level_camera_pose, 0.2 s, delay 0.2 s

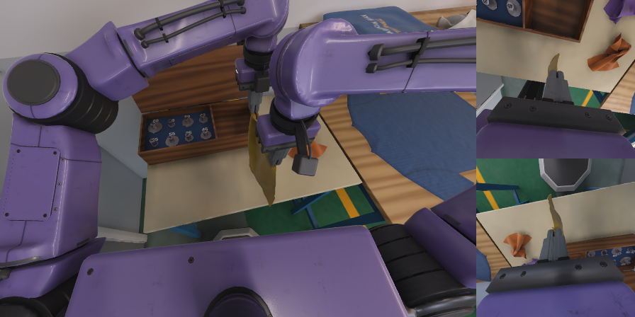R 83 318 183, 0 100 0, -97 0 -22, 3. L 44 318 353, 0 100 1, 97 0 22, 2. Base. Head -6 60. Camera 608, 0 87 50, 100 0 0
R521579296500600500403500478003 L511579338500600501597500522002 B500500500 E500500

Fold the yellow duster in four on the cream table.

R520586297500600500403500478005 L510580341500600500598500522005
